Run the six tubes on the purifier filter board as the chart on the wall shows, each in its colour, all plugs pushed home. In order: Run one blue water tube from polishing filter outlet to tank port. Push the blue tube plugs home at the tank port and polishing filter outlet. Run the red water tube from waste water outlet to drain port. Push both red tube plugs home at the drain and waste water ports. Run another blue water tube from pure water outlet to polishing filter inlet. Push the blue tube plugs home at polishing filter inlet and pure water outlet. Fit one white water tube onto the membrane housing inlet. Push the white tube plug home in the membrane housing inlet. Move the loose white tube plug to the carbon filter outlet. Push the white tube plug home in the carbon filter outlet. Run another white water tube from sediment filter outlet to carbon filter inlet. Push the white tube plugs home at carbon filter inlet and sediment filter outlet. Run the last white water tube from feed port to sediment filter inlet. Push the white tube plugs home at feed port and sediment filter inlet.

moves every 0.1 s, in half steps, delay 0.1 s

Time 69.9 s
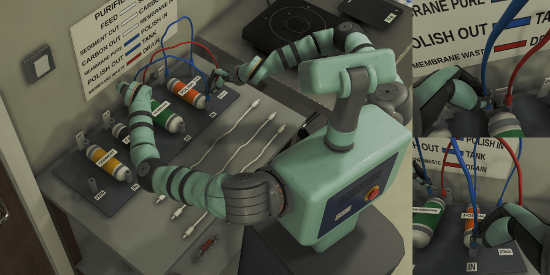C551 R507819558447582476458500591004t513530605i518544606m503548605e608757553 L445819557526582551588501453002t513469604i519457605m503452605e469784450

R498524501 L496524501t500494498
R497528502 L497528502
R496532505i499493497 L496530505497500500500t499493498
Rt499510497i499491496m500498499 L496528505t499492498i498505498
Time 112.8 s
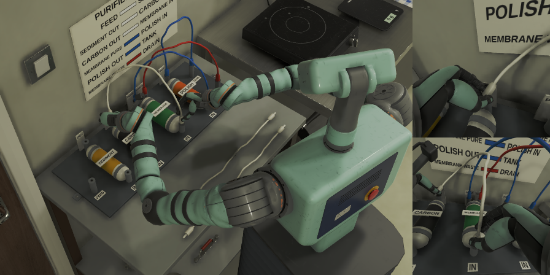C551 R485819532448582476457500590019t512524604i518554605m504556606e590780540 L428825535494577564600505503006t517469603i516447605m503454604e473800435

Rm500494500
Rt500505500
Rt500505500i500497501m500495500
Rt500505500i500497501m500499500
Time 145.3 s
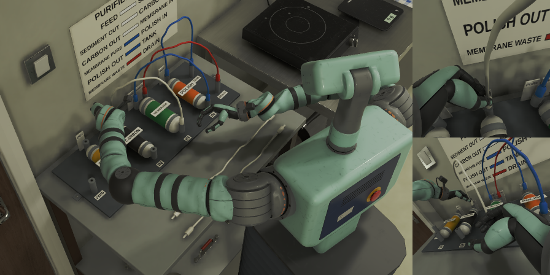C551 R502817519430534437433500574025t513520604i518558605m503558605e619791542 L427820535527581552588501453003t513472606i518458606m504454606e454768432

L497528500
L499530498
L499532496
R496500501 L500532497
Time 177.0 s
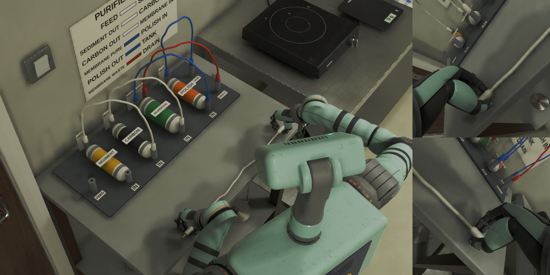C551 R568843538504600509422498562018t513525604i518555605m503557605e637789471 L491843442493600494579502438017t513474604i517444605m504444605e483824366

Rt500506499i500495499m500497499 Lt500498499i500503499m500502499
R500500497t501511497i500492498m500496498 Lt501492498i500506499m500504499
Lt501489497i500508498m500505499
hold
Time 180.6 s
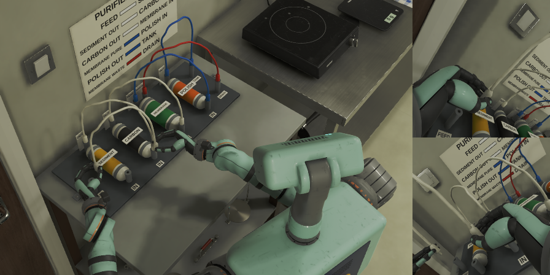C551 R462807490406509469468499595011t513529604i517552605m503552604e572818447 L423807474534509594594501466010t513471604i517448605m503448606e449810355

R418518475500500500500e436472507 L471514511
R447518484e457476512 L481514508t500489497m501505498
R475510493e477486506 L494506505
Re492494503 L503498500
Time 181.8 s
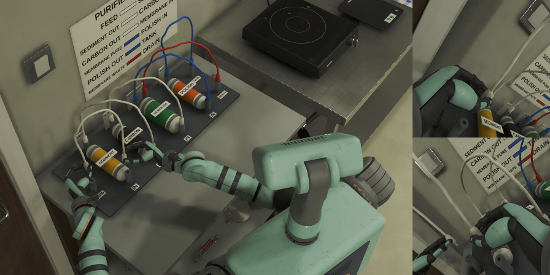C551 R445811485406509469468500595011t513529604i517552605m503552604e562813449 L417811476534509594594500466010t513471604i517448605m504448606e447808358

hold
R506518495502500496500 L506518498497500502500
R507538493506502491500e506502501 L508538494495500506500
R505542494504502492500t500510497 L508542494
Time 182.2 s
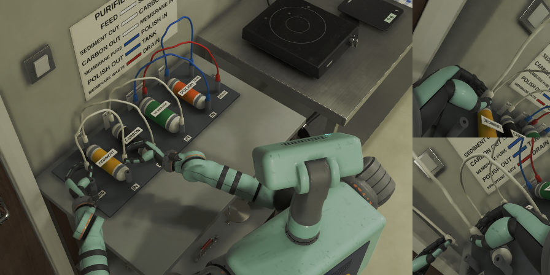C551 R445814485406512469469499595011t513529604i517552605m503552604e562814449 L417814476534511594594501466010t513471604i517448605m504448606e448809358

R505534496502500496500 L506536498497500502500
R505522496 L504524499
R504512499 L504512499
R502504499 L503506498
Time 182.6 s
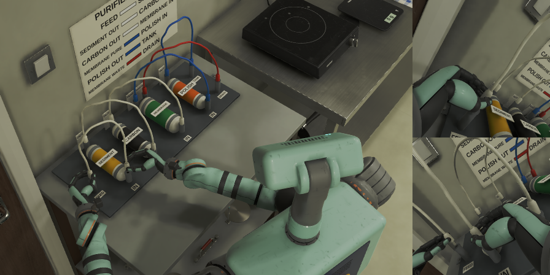C551 R446822484406515470469499595011t513529604i517552605m503552604e563814449 L418822476534513593594502466010t513471604i517448605m504448606e450810358

R502500499 L502502499
R502500499
R502500499 L501498502
R504500499 L503500500
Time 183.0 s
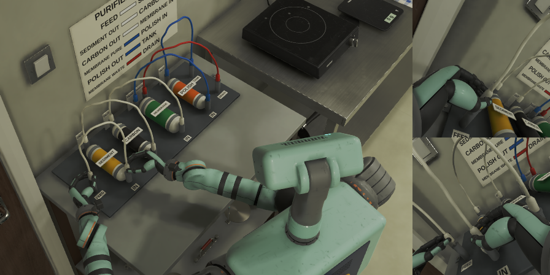C551 R446823484406515470469499595011t513529604i517552605m503552604e562814449 L418823475534513593594502466010t513471604i517448605m504448606e450810359

R504500499 L505500496
R504502499 L503502498
R502502499
hold
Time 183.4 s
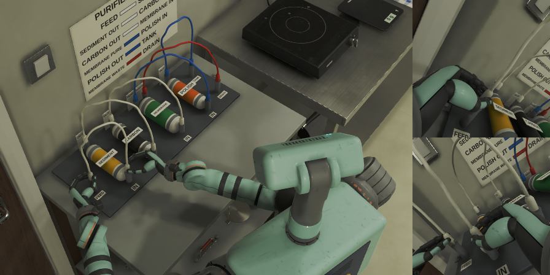C551 R446823484406515470469498595011t513529604i518552605m503553604e563814449 L418823475534513593594502466010t513471604i518448605m504448606e450811359

hold
Rt500513495i500491497m501496499 Lt500487495i500508498m500507497
R500500500t501521491i499486495m501493498 L502502503t501479490i499513495m500510495
R498502501t501523489i499484493m501492497 L502504503t501476489i499516494
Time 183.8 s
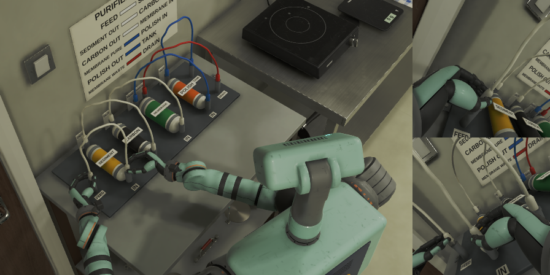C551 R446823484406515470469498595010t513529604i518552605m503552604e562814449 L418823475534513593594502466010t514470604i518448605m504448606e450811359

R503504500i499483493 L503504498t501476489m500511495
R508506497t501523490 L504506495i500517493
R504506499 L503506498
R498506501m500492497 L501508502m500512495
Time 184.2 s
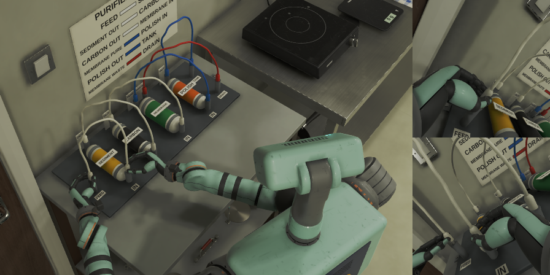C551 R446824484406515470469498595009t513530604i519551605m504552605e562814449 L418824475534513593594502466009t514469604i518448605m504448605e451811359

R498508501 L501508502
L501508502
hold
R503504500
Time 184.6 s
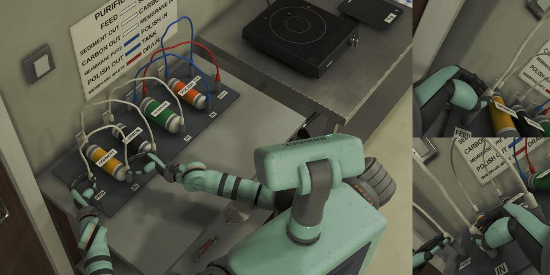C551 R446825484406515470469498595009t514530604i519551605m504552605e562813449 L418825476534513593594502466009t515470604i519448605m503449605e451811359

hold
L503504500
Lt499476489
hold
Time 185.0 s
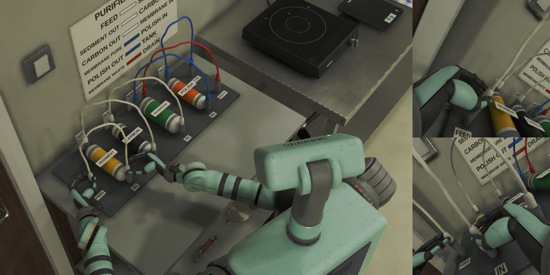C551 R446825484406515470469498595009t514530604i519551605m504552605e562814449 L418825475534513593594502466009t515470604i519448605m503449605e451811360

Rt500521491i498485494m500493497 Lt498478490i498515494m501510495
R502502499t500510497i499493498m500497499 L502502499t499490496i499507498m501505498
R503500500t500499500i500501500m500501500 L502500499t500501500i500499500m499500500
R501496502505496489500t500499500 L503494500491504504500m499499500
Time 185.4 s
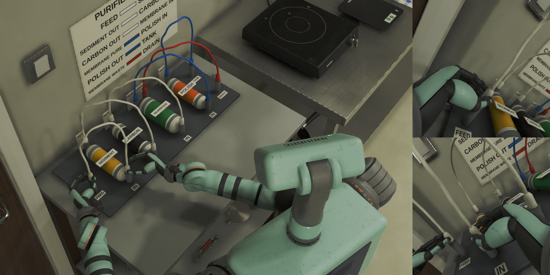C551 R446825484406515470469498595010t514529604i519552605m504552605e562814449 L418825475534513593594502466010t515471604i519448605m503449605e451811359

R500490500511492477500t500499500i500502500m500502500e507486537 L501488502478508511500t500501500i500498500m499498500
R500482500515488467500t500498500i500502500m500502500e507474554 L502480503467510516500t500502500i500498500m500498500
R500478500519484462500t500497500i500504500m500504500e500462564 L505476504460512519500t500503500i500496500m500496500
R500478500520484459500t499492500i500505500m500504500e492452567 L505478504455514523500t499508500i499494500m501494500
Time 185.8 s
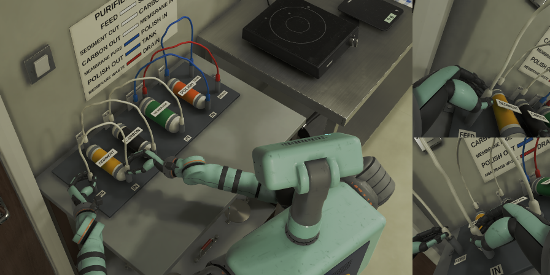C551 R446823484413535466462497592015t514527604i519554605m504555605e564809459 L418823476537533587592504460015t515473604i520445605m502446606e438799358

R500480500520484456500t499494500i499504500e483446562 L502480503455516523500t498507500i499497500
R498480501520482456500 L500478503454516521500
R498480501521482458500t499501500i499500500 L501478502454514521500t499498500i499501500m501502500
R499480498521486460500i499500500 L502480503458512520500m500501500
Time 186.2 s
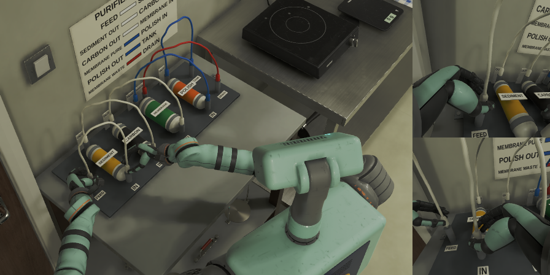C551 R445821484434566464450497586025t513521604i518559605m504558605e559797470 L418820476537566566586503449026t513480604i519442605m503441606e425774364

R499482498517488466500t500510498i499494499m500498500 L505482504466512517500t500488498i499507499m500504499
R500486497511490477500t500502500i500498500 L506486501478508511500t499498500i500503500m500504500
Rt500503500i500496500m500496500 L504492499490504503500t499497500i500505500m500505500
Rt500500501i500497500m500496500 Lt500499501i500504500m500505500
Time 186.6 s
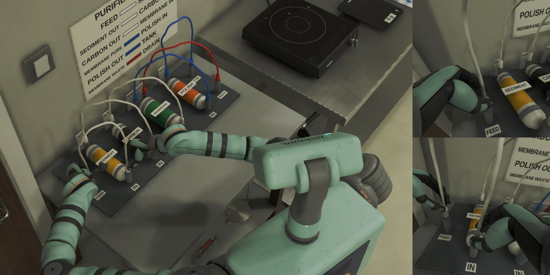C551 R445819484453582467442500582017t513526604i518555605m504556605e554790473 L418818476533581548582500443015t513473604i518446605m503445605e424765370

Rt500502501m500496501 Li500505500m500505500
Rt500502500i500496500m500496500 Lt500497500i500505500m500505500
Rt500504500m500495500 Lt500496500i500505500m500505500
Rt500504500i500497501m500495500 Lt500496500i500505500m500500499
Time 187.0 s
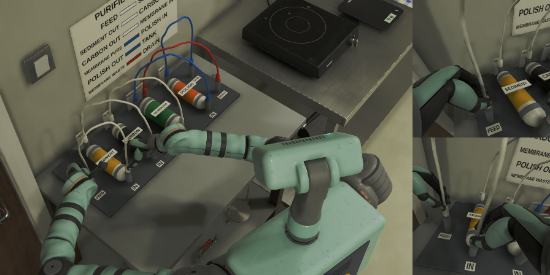C551 R445819484453582467442500582012t513527604i518551605m504552605e554790473 L418818476533582547582499443008t513471604i518451605m503451606e424765370

Rt500504500i500496500m500495500 Lt500496500i500505500m500499500
Rt500504500i500495500m500501500 Lt500495500i500505500
Rt500499500i500494500 Lt500495500i500506499
Ri500495500 Lt500494500i500507498
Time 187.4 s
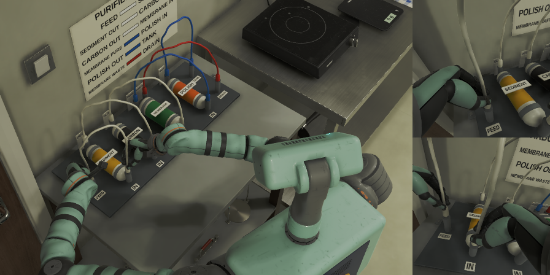C551 R445819484453582467442500582005t513531605i518547605m504550606e554790473 L418818476534582547582500443003t513469605i518455606m503450606e424765370

Ri500494500 Lt500493499i499504498m500501499
Ri500494499 Lt500490497i498509497m500504499
Rt500502500m500499500 Lt500490496
Rt501514495i499491496m500495498
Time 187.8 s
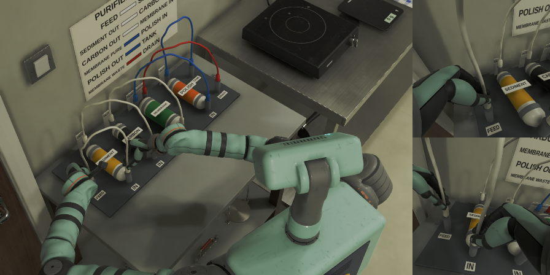C551 R445819484453582467442500582006t513529605i518543606m504551605e554790473 L418818476534581547582499443001t513467606i518455606m503451605e424765370

Rt502520492i498488494m500493497 Lm500503499
R503504500t501515495i498490496m500496498 L503504500
R501510502t501510497i500493497m500497499 L501512502
R500518503t502511497i501491497 L501520502
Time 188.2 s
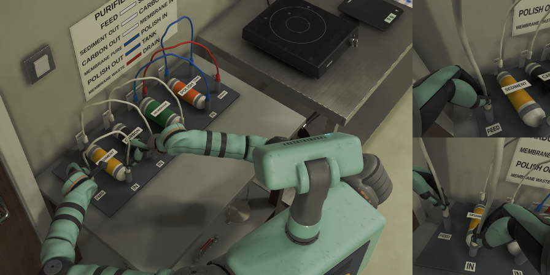C551 R445819484453582467442499582003t512531604i516543606m504549605e554790472 L418818476533581547582500443001t513469605i517457606m503453605e424765370

R498526504t502513496i500491496 L500528503498500501500
R498530504t501514495i499490496m500496498 L496532505
R496534505t501515495 L496536505
R496534505t501516494i499489495m500495498 L496530505
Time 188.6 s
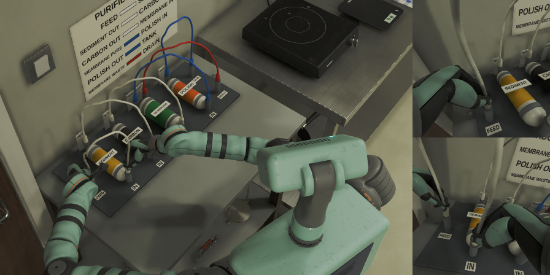C551 R445821484452581467442499582002t514531604i518542606m504549605e553790472 L418820476533581548582500443002t513470605i517458605m503452605e425767371

Rt501516494i498488495 Lt500486496i500507497
Rt501517493 L498528504
Rt501518493i498487494m500494498 Lt500484495i499508497m501504499
Rt501519492i498486494
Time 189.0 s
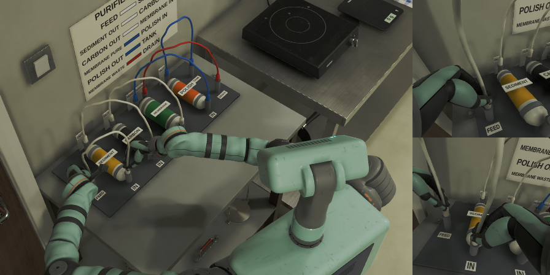C551 R445821484452581467442499582002t514531604i518543606m503549605e553790472 L418821476533581548582501443001t515469606i519458605m503452605e425767371

Rt501520491i499485493m500493497 Lt499483494i498510496m500505498
Lt499482493i498511495
Rt502522490i499483492 Lt499481493i498512495
Lt499480493
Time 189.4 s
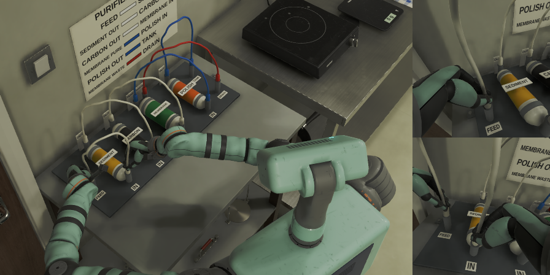C551 R445821484452581467442499582002t514532604i517543606m503549605e553790472 L418821476533581548582501443001t515469605i519458606m503452605e425767371

Rt502524489i499482491m501492497 Lt499479492i497513495m501506498
Lt499478491m501506497
R499520506t502520491i499486493m501494497 L499518506t498483493i496509496m501504498
R501512504t500506497i500500498m501501499 L501508504t497496497i496498499m500498499
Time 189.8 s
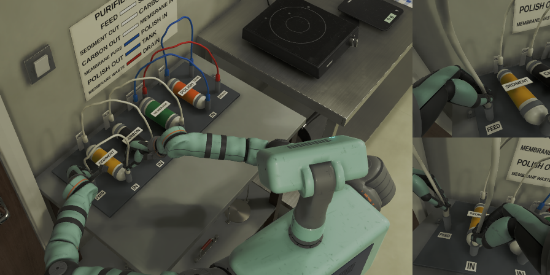C551 R445821484452581467442499582002t514532604i518543606m503549605e553790472 L418821476533581548582500443000t517468605i522460605m503452606e425767371

R501504502t499492500i500513500m500507500 L502500503t496508499i497486501m500492500
R504496499t499488501i500515500m500509501 L503494500t497511499i499482501m500491500
R515484507t498487501i500516500m500509501 L496484488t497511499i498481498m500491500
R529472513i500508500m500504501 L489470471t498508500i498489499m500496500
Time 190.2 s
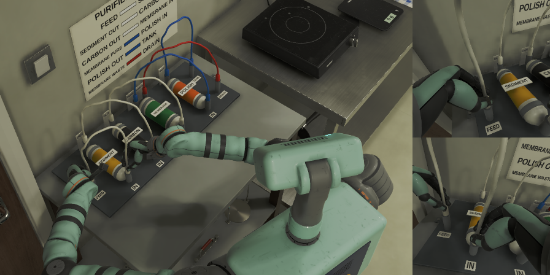C551 R445821485453582467442500582018t513525604i518554605m503556605e554791473 L417821477533582547582499443017t514476604i519447606m503444605e424766369

R551468513504498495500t500497500i500502500 L500466441496500505500t499503500i499497500
R570466509511496487500t500501500m500499500e546494533 L517466414488500511500t500500501
R573474499517496483500t500501500e542492531 L540474402479502515500
R567486486521494478500 L559486403474504519500i500501500
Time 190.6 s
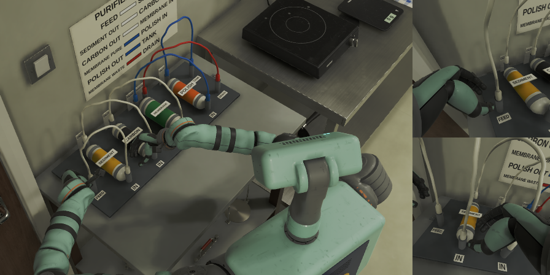C551 R457815488458586471441499581026t513520604i518559605m503558605e564791479 L418814462528586542582501443026t512481605i518441606m503441605e421758356

R562492477523492474500 L568494406472504520500t500499500e498464460
R563494474523492474500 L574494407472502520500e499466468
R575490471521492475500 L575488409472502520500
R587484467521492475500 L576484411471502518500
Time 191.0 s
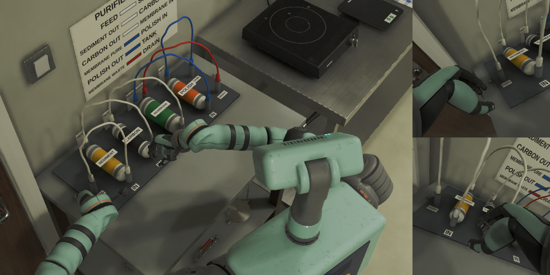C551 R471813483476596485437496577026t513520604i518558605m503558605e570790482 L432813441515596524581503441025t512480605i518442605m503441605e421751347

R582482470519494479500 L568482426476502515500
R567486476514496485500 L550484447482502513500
R542490487507498490500 L529490469489502508500
L512496489
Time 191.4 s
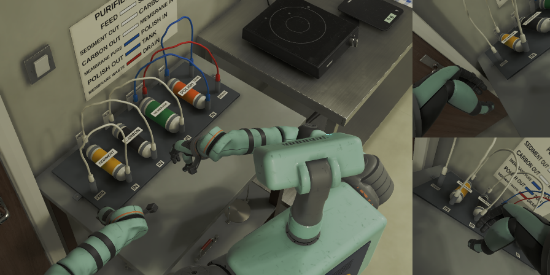C551 R487810478489599497433494574026t513520604i518558605m503558605e576790484 L444810426504599510580503440025t512479605i518442605m503441605e421749346

R502498499
hold
R503498498
hold
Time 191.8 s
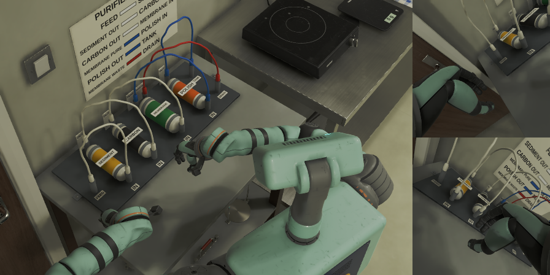C551 R488810478490600498433495574026t513520604i518558605m503558605e576790484 L444810425504600509580502440025t512479605i518442605m503441605e421748347

hold
L506498498
hold
hold
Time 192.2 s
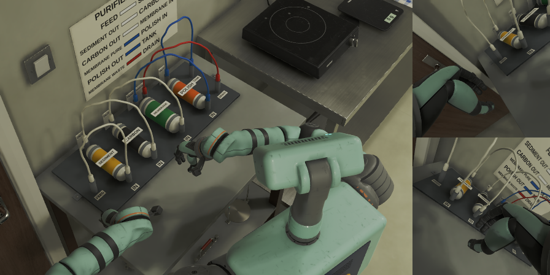C551 R488810477491600498433495574026t513520604i518558605m503558605e576790484 L444810425504600509580502440025t512479605i518442605m503441605e421749347

hold
hold
hold
hold
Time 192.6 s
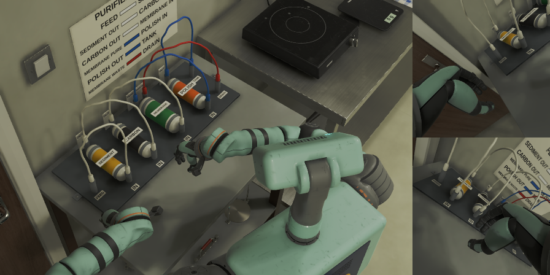C551 R488810477491600498433495574026t513520604i518558605m503558605e576790484 L444810425504600509580502440025t512479605i518442605m503441605e421749347

hold
hold
hold
hold
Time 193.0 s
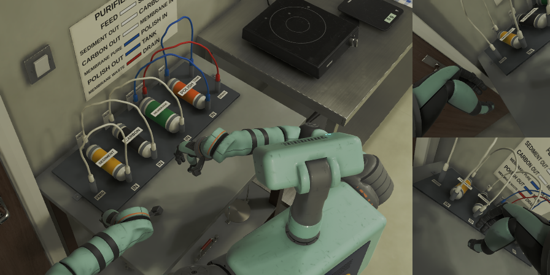C551 R488810477491600498433495574026t513520604i518558605m503558605e576790484 L444810425504600509580502440025t512479605i518442605m503441605e421749347

done
